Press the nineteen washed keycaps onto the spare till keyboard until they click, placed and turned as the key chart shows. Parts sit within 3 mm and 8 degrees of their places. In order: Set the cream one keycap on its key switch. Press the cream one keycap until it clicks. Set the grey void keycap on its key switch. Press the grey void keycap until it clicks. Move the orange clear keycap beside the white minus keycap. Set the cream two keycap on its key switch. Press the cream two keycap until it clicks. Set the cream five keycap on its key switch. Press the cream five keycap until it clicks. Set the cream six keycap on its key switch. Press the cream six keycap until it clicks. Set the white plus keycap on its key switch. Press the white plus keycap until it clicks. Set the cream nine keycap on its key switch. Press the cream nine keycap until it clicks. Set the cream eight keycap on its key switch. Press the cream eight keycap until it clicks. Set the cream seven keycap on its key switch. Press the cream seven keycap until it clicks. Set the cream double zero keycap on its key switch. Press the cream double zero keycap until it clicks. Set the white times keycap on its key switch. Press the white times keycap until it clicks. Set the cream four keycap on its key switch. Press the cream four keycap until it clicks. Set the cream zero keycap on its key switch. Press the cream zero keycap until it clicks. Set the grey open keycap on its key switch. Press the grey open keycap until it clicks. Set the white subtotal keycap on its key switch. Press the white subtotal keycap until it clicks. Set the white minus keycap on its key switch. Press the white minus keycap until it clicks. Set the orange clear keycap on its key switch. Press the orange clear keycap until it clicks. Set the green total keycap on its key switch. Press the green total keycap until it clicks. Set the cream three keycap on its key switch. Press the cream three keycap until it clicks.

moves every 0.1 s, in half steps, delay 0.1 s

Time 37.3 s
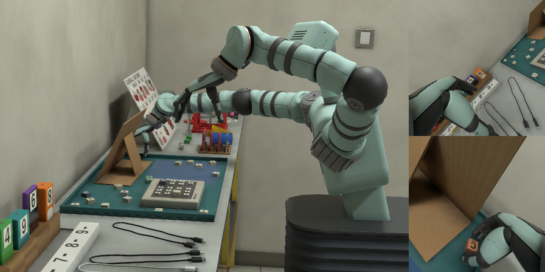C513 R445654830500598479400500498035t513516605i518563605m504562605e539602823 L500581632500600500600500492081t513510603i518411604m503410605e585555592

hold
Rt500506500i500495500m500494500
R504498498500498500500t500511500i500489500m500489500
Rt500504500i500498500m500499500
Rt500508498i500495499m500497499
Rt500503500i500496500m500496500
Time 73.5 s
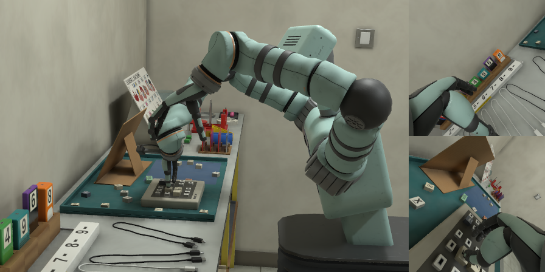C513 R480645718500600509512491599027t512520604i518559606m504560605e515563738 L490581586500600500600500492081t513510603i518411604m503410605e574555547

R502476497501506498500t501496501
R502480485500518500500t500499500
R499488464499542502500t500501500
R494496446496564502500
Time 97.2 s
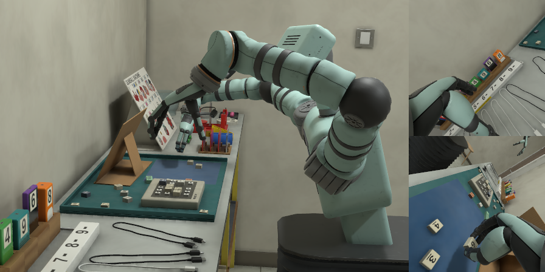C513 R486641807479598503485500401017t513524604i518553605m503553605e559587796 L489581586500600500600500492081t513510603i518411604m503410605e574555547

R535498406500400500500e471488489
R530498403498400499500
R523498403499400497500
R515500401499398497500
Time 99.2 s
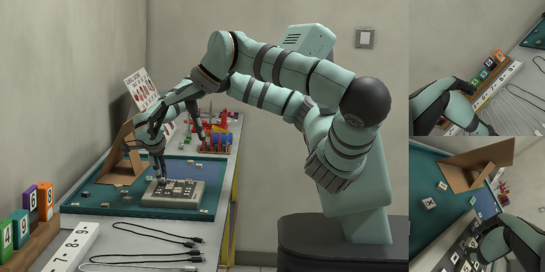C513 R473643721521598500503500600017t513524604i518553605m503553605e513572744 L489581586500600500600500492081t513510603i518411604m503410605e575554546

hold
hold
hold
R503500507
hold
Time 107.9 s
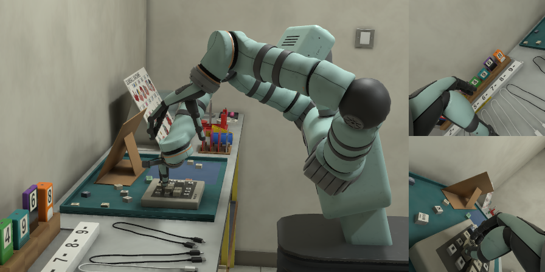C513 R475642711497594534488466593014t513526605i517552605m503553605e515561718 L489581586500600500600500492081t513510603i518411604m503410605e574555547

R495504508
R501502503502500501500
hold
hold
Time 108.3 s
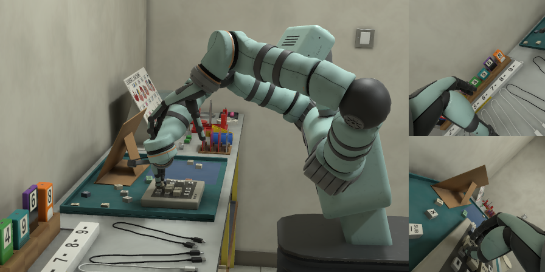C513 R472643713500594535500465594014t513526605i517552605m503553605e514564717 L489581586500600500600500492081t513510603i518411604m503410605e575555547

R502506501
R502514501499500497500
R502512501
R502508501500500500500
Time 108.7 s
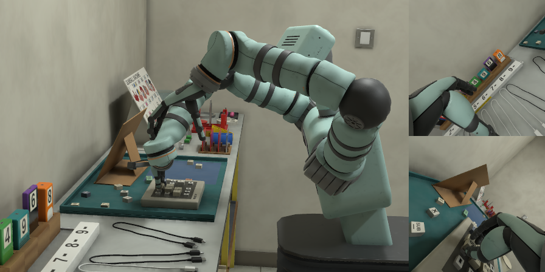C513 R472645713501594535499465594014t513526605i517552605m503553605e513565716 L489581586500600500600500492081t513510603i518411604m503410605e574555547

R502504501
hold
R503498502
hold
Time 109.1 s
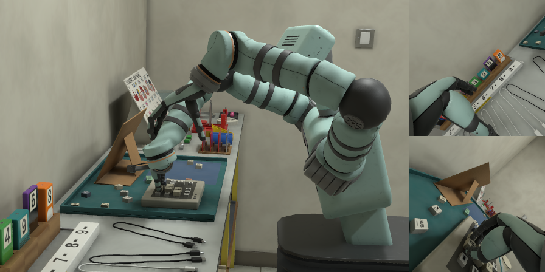C513 R472646713501594535499465594014t513527605i517553605m503553605e513567716 L489581586500600500600500492081t513510603i518411604m503410605e575555547

Ri500498500
Rt500501500i500499500m500499500
R503496502497500501500t500499500i500501500m500501500
Rt500499500i500502500m500502500
R502496504497500501500t500498500i500503500m500503500
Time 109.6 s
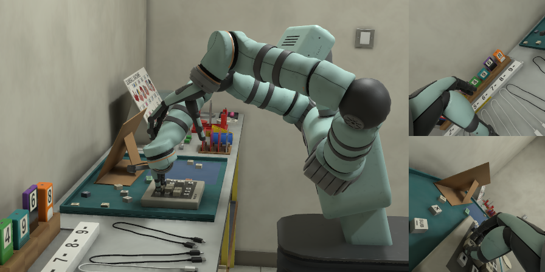C513 R472646713501594535499465594014t513526605i518552605m503553605e513566717 L489581586500600500600500492081t513510603i518411604m503410605e575555547

Rt500497500i500503500m500503500
R501494503496500500500t500497500
R502486504484500499500t500497500
R504478509474500500500i500501500
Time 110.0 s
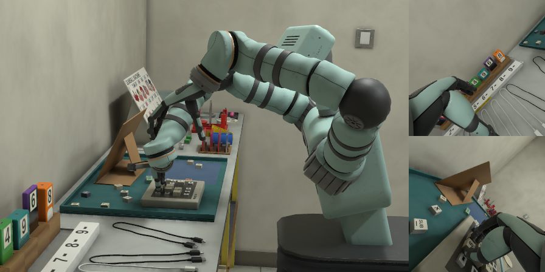C513 R472646713501595532499468595020t512523605i518556605m503557605e513566718 L489581586500600500600500492081t513510603i518411604m503410605e574555547

R503484525471502501500
R504494535474502500500
R504502528484500499500
R501506513
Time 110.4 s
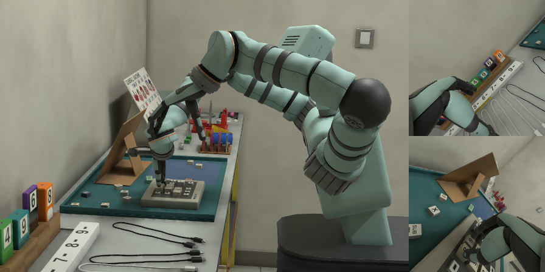C513 R472643717501599513500487599023t512522605i518556605m503557605e515562732 L489581586500600500600500492081t513510603i518411604m503410605e575555547

R501514503
R502518501500500500500
R503520502t501499500
R503516507
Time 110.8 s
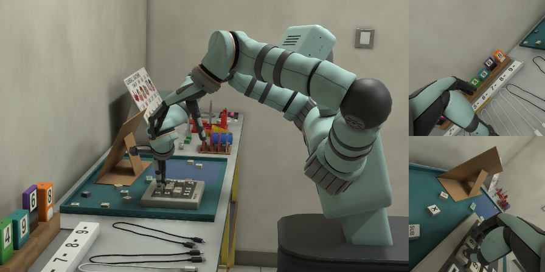C513 R472645718500599510500490599020t513524604i518557605m503557605e515563735 L490581586500600500600500492081t513510603i518411604m503410605e574555547

Rt500496501
hold
R501512506t500493501i500504500m500504500
R501496506t500489501i500507500m500506500
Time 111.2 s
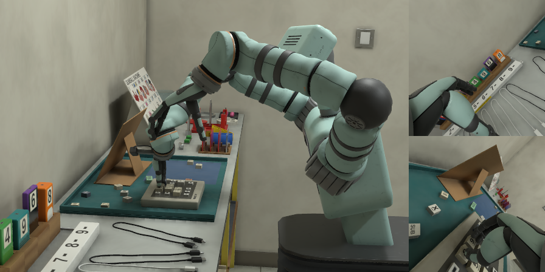C513 R472645718500600509500491600021t513523604i518557605m503557605e515563735 L490581586500600500600500492081t513510603i518411604m503410605e574555547

R501480506t500487501i500506500
R497476498503492499500t500488501
R489480488500480500500t500498500
R468488473497452501500t500503500
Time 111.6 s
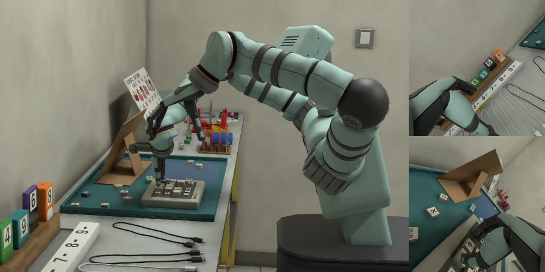C513 R471642718501599510495490599039t513511605i518563605m503563605e516561735 L489581586500600500600500492081t513510603i518411604m503410605e574555547

R443494459494426501500
R426498449494408498500
R417498443492398497500t500502500
R415498440493394496500
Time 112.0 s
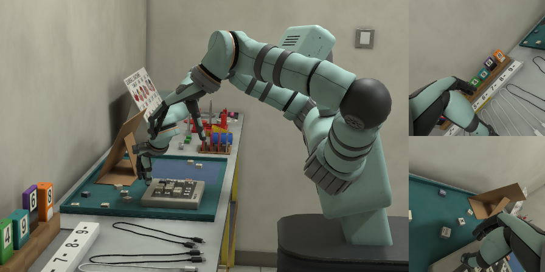C513 R460641709498600507450493586036t513514605i518563605m503563605e516561734 L489581586500600500600500492081t513510603i518411604m503410605e575555547

R419496442493396496500
R428498450493408496500
R439502462494424498500
R463520477497452501500
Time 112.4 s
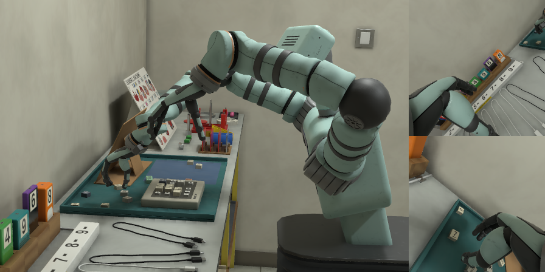C513 R442642696500600501404500529035t513515605i518563605m503563605e513568739 L489581586500600500600500492081t513510603i518411604m503410605e575555547

R485538490497478501500
R497538498
R502528501499498502500
R503514502
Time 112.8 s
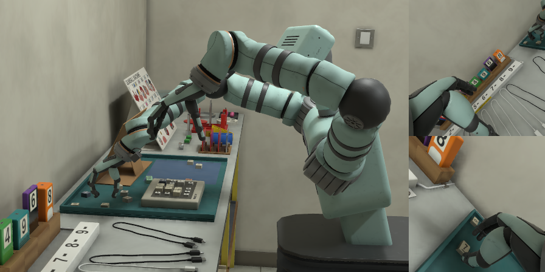C513 R437648693501600500400501506035t513515605i518563605m503563605e511576739 L489581586500600500600500492081t513510603i518411604m503410605e575555547

hold
hold
hold
R501506503t500506500i500495500m500494500
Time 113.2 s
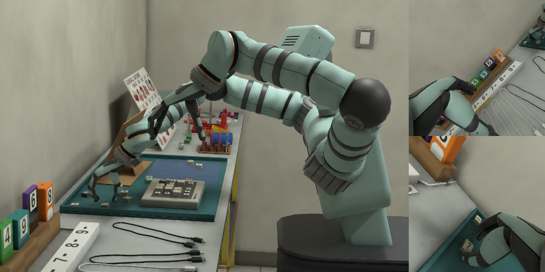C513 R437651693500600500400500506035t513515605i518563605m503563605e510577739 L489581586500600500600500492081t513510603i518411604m503410605e575555547

R501516503t500512500i500489500m500489500
R502516501t500503500i500499500m500499500
R502512501t500508498i500496499m500498499
Rt500503500i500497500m500496500
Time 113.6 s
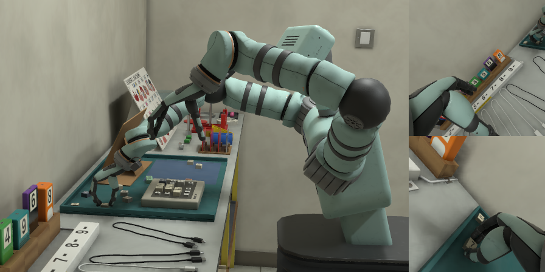C513 R437654693500600500400500506023t513523604i518558605m503558605e510579739 L489581586500600500600500492081t513510603i518411604m503410605e575555547

R503498502t500502500i500497500m500497500
Rt500504499i500496499m500497499
Rt501509497i500495498
hold
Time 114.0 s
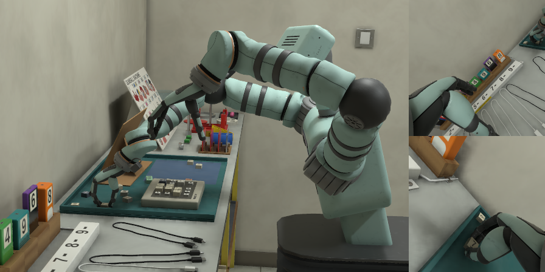C513 R437654693500600500400500506017t513525604i518555605m503555605e510579739 L489581586500600500600500492081t513510603i518411604m503410605e575555547

Rt501510497i500495499m501497499
R502494501t500508498i500494499
R503480502
R503464502m500496499
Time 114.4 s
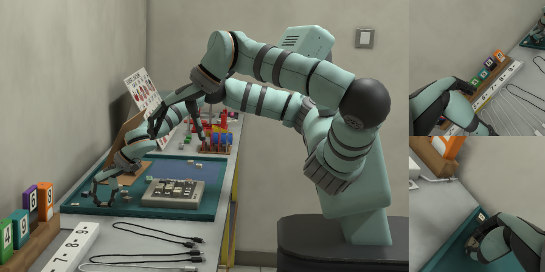C513 R437654693500600500400500506016t513526604i518555605m504555605e510579739 L489581586500600500600500492081t513510603i518411604m503410605e575555547

R505444503
R513434506
R536452513
R559478526
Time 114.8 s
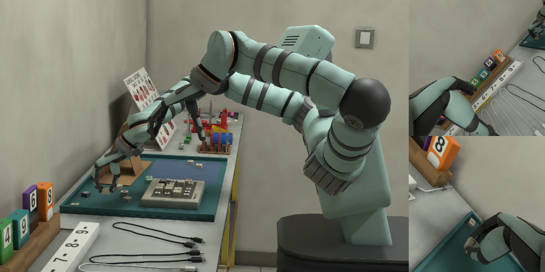C513 R439642694500600500400500506016t513526604i518554605m504554605e512573741 L489581586500600500600500492081t513510603i518411604m503410605e575555547

R580494534t501509497
R594498538
R599498541
R596498539
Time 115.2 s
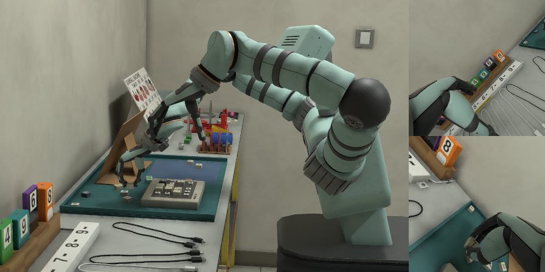C513 R456641701499600500400499506016t513526604i518554605m504554605e519565752 L489581586500600500600500492081t513510603i518411604m503410605e575555547

R580502534
R558504525
R532508513
R514510504
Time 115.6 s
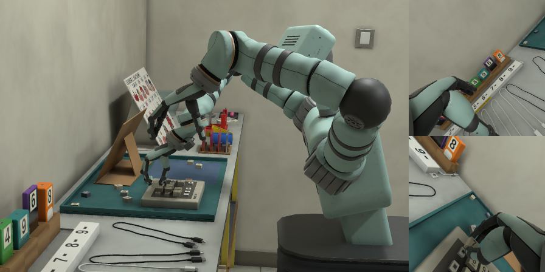C513 R471642707499600500400499506016t513526604i518554605m504554605e526561762 L489581586500600500600500492081t513510603i518411604m503410605e574555547

hold
hold
hold
R503506502500502500500
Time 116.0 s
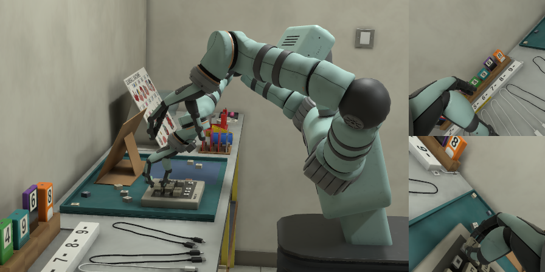C513 R472643707500600500400500506016t513526604i518554605m504554605e527562763 L489581586500600500600500492081t513510603i518411604m503410605e574555547

R502516501499506502500
R502516501t502509498
R502510501
hold
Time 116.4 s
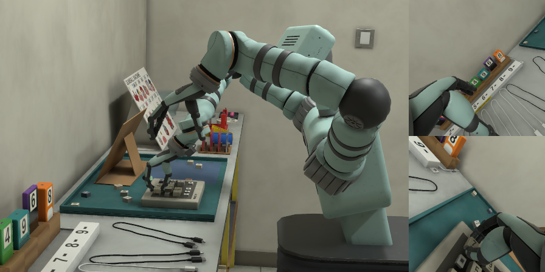C513 R472647707499600500400500509016t513526604i518554605m504554605e525563762 L489581586500600500600500492081t513510603i518411604m503410605e574555547

hold
R502500501
hold
hold
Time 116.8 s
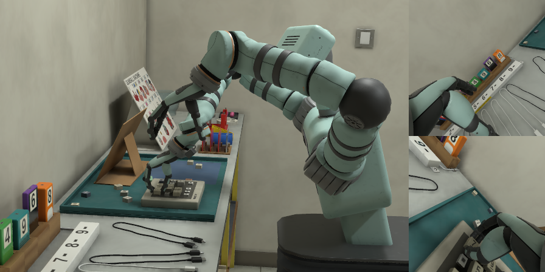C513 R472647707500600500400500509016t514526604i518554605m504554605e525564762 L489581586500600500600500492081t513510603i518411604m503410605e574555547

hold
Rt500505499i500497499m500499500
R503496502501500503500t500499500i500499500m500499500
Ri500501500m500501500
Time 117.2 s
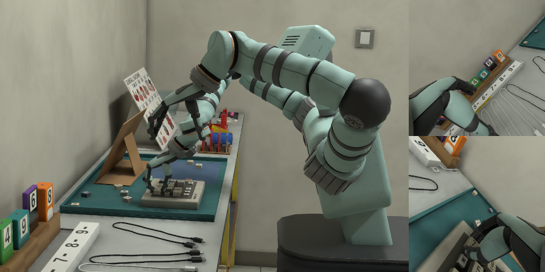C513 R472647707499600500400499509017t514525604i518554605m504554605e525564762 L489581586500600500600500492081t513510603i518411604m503410605e574555547

R502498501501500503500t500499500i500502500m500502500
R502496501t500498500i500503500m500503500
R502494501t500497500i500503500m500503500
R502484501500500504500i500502500
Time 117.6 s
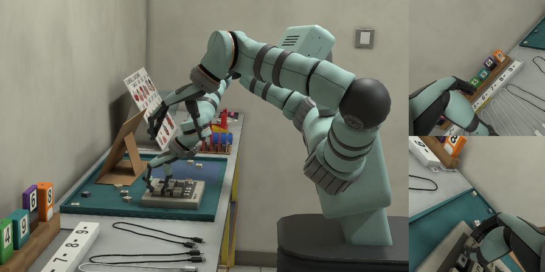C513 R472647707498600500400498509022t514523604i518557605m504557605e525563762 L489581586500600500600500492081t513510603i518411604m503410605e574555547

R502474501501500510500t500498500
R488478504501500510500t499498500m500501500
R475490506501500510500i500501500
R481500504m500501500
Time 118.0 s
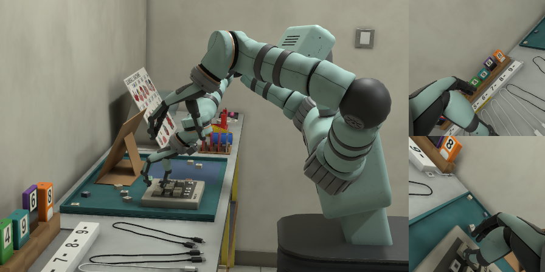C513 R470643708492600501401492509025t513521604i518558605m503558605e526562762 L489581586500600500600500492081t513510603i518411604m503410605e574555547

R492506502
R499514502
R502518501
R503520502
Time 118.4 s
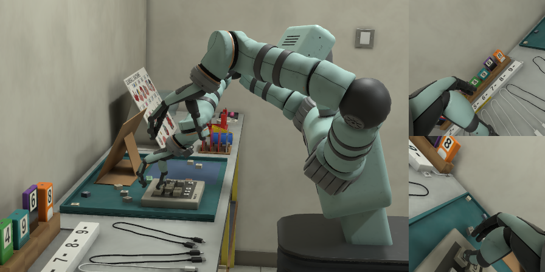C513 R467645708490599501401490509026t512520604i518559605m503559605e525564762 L490581586500600500600500492081t513510603i518411604m503410605e574555547

R500518504t501498501
hold
Rt501496502
R500512504t501493502i499504500m500504500
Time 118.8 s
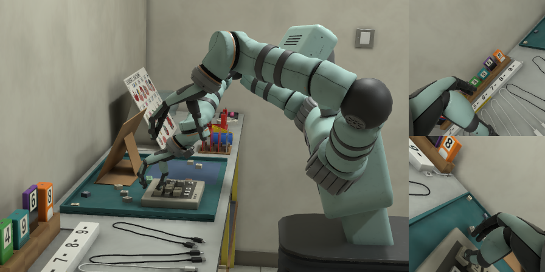C513 R468645707490600500401490508025t512521604i518559605m503559605e524564762 L490581586500600500600500492081t513510603i518411604m503410605e574555547

R500496504t502491502
R498480506t502490501
R494476510503498502500t501490501
R487478520506492502500t500499499
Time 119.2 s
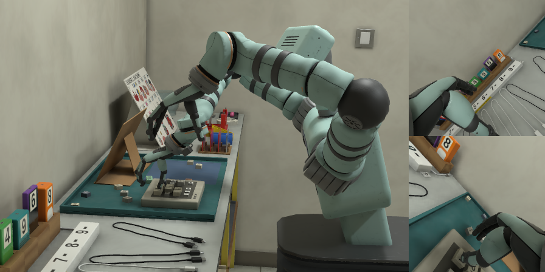C513 R467643708491600501401491508037t514513605i517563605m503563605e525563762 L489582586501600500600499492081t513510603i518411604m503410605e574555547

R465488544514482497500t499502499
R439496570523472493500t499504499
R421500588530466493500
R417498594533462497500
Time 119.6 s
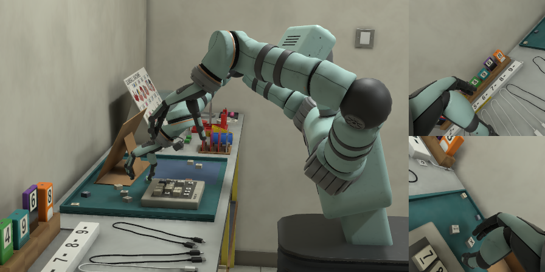C513 R457641720493599513401494491036t513514604i517563605m503563605e527563765 L490581586500600500600500492081t513510603i518411604m503410605e575555547

R425498585529466499500
R442502570525474502500
R466520543516484501500
R487536518507492500500
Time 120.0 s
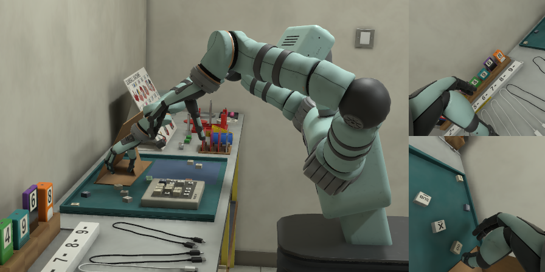C513 R441643737489595531405500468035t513515604i517563605m503563605e526565764 L489581586500600500600500492081t513510603i518411604m503410605e575555547

R497538505
R502528501501500503500
R503514499
hold
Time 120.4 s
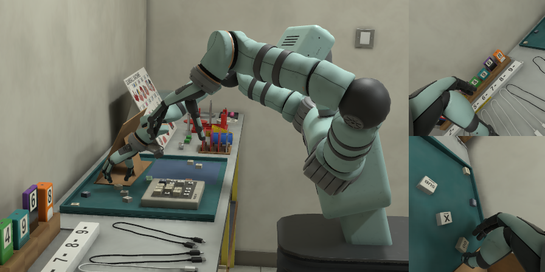C513 R440650739489594532406500466035t513515604i517563605m503563605e523570764 L489581586500600500600500492081t513510603i518411604m503410605e575555547

hold
hold
R503506502
R503512502500502500500
R504514500
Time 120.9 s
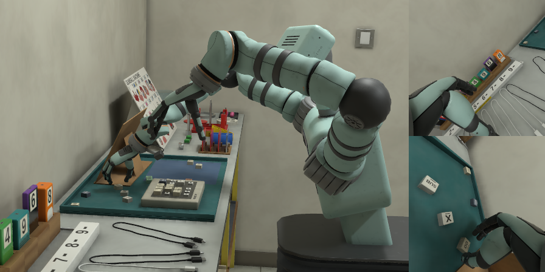C513 R440651738488594532406500466035t513515604i517563605m503563605e523571764 L489581586500600500600500492081t513510603i518411604m503410605e575555547

R503512499
R503506499
hold
hold
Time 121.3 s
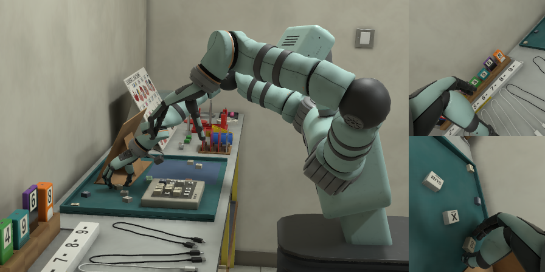C513 R440654738489594532405500467035t513515604i517563605m503563605e522573764 L489581586500600500600500492081t513510603i518411604m503410605e575555547

hold
R502500501t500502500i500498500m500497500
Rt500508500i500492500m500492500
Rt500504500i500496500m500497500
Rt500505499i500497499
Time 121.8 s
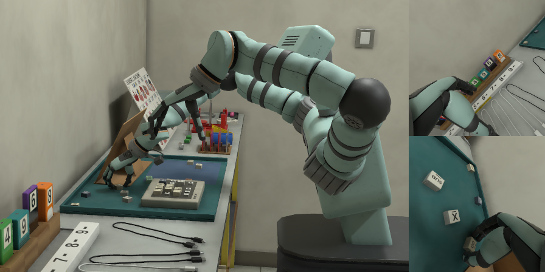C513 R440654738489594532405500467027t513519604i517559605m503559605e522573764 L489581586500600500600500492081t513510603i518411604m503410605e575555547

Rt500501500i500498500m500498500
Rt500503500i500496500m500495500
Ri500497501
Rt500504500i500496500m500495500
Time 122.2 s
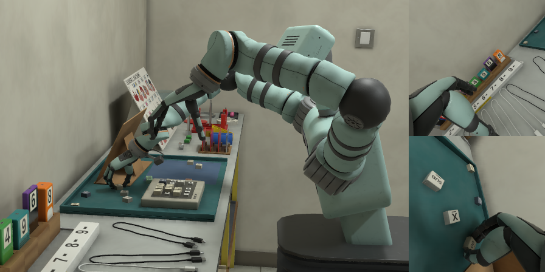C513 R440654738489594532406500467021t513522604i517556605m503556605e522573764 L489581586500600500600500492081t513510603i518411604m503410605e575555547

Rt500504500m500497500
Rt500502499m500499499
R503496502t500506499i500496499m500498499
R503482502t500510497i500494498m500497498
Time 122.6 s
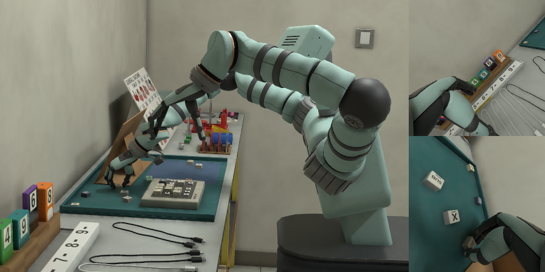C513 R440654738489594532406500467019t513523604i517554605m503554605e522573764 L489581586500600500600500492081t513510603i518411604m503410605e575555547

R503464499i500494498
R506444499500504500500t501510497i500493498m500495498
R512432496500510500500m500495499
R531452484500532500500
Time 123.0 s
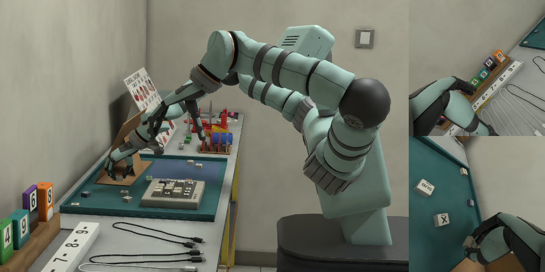C513 R441644738490594533404500471017t513524604i518553605m503553605e525566764 L489581586500600500600500492081t513510603i518411604m503410605e575555547

R552480474500558500500
R570494464501580498500e483476449
R582496457501594498500
R587498456500600500500
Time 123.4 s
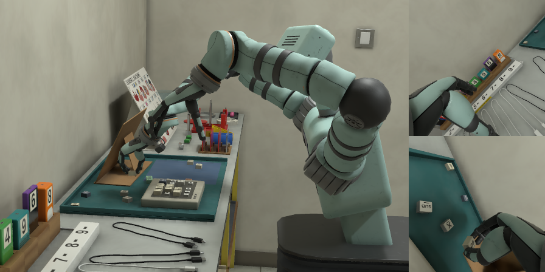C513 R456641731509594533403500525016t513524604i518553605m503551605e522560754 L489581586500600500600500492081t513510603i518411604m503410605e574555547

R590498458500602500500
R592498459501602498500
R589498459501602498500
R589500459499602497500
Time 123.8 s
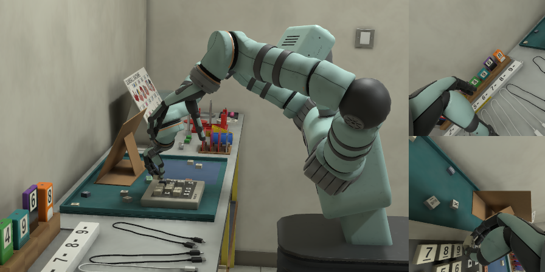C513 R473641722526594520439500579015t513524604i518553605m503551605e519558742 L489581586500600500600500492081t513510603i518411604m503410605e574555547

R587500463499596497500
R573502470501580498500
R554504477501558498500
R531506489499534497500
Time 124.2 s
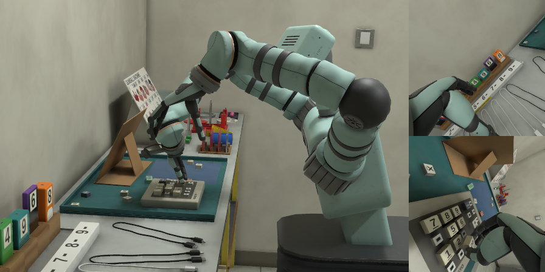C513 R490642714533594501499500600015t513524604i518553605m503551605e517560737 L489581586500600500600500492081t513510603i518411604m503410605e574555547

R514508497
R504506500
hold
hold
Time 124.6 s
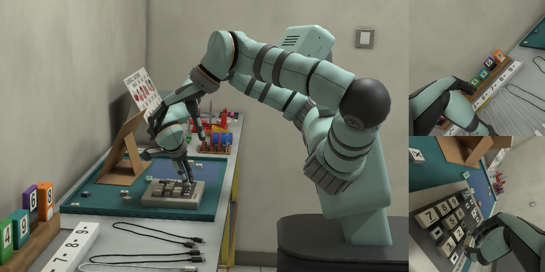C513 R492643713534594497509500600015t513524604i518553605m503551605e516562738 L489581586500600500600500492081t513510603i518411604m503410605e575555547

hold
R502498501504502490500
R500500500508504479500
R497504501509502475500
R499506502509500475500
